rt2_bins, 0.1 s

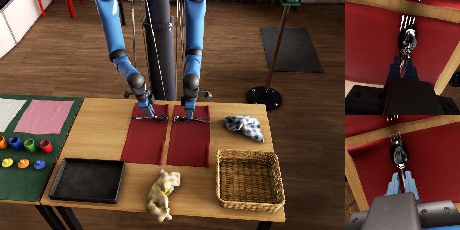R 383 9 47, 0 24 -97, 100 0 0, 13. L 381 211 44, 0 -3 -100, -100 0 0, 13. Base. Camera 1457 268 1156, -69 -9 -72, -10 99 -3

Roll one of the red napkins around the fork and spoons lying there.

0 128 128 128 128 128 128 219 128 128 128 128 128 128 220 128 128 128
